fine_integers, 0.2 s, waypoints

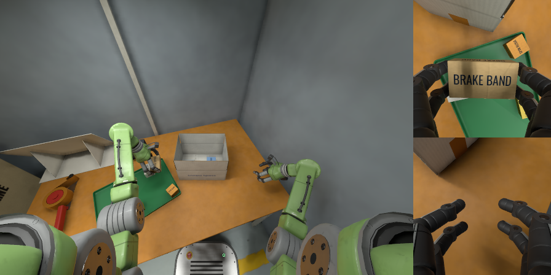R 484 -300 116, 40 41 -82, 71 -71 0, 45, tips 19 -30 146, 18 31 147, -18 31 147, -18 -30 147. L 498 274 176, 3 -24 -97, -97 -25 3, 84, tips 18 51 147, 18 -49 147, -18 -49 147, -18 50 146. Base. Head 0 48. Camera 112 0 814, 67 0 -74, 0 -100 0
48376,-30004,11572,-25797,-10670,-8126,4498,1879,-3041,14639,1842,3057,14650,-1842,3092,14694,-1842,-3018,14654,49784,27446,17611,23436,-18058,2614,8360,1824,5068,14677,1842,-4892,14675,-1842,-4916,14665,-1842,5027,14641,0,0,0,-23,8370

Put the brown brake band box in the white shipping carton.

48331,-30019,11580,-25797,-10678,-8137,4503,1875,-3044,14635,1842,3109,14645,-1842,3100,14688,-1842,-3085,14671,53094,24162,22715,22248,-19243,2518,6869,1825,4018,14674,1842,-3212,14575,-1842,-3247,14636,-1842,3183,14593,10,8,1,-32,8363
